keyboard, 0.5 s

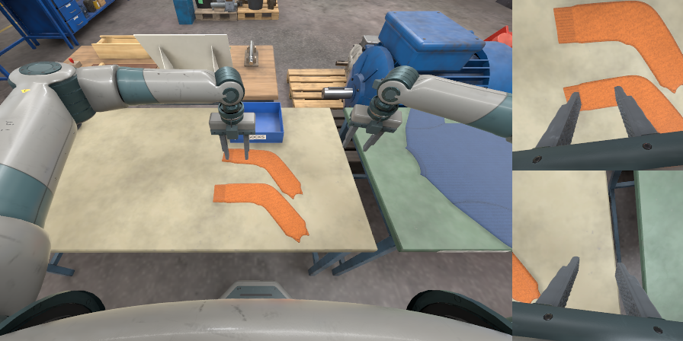R 357 536 492, 4 99 15, 96 0 -26, 59. L -67 537 448, 0 100 0, 100 0 0, 56. Base. Head 0 54. Camera 704, 0 82 58, 100 0 0

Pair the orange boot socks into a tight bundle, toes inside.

R> a98 f38 s52 k1 e16 j4 x3 L> a42 f38 w61 e1 l2 x3
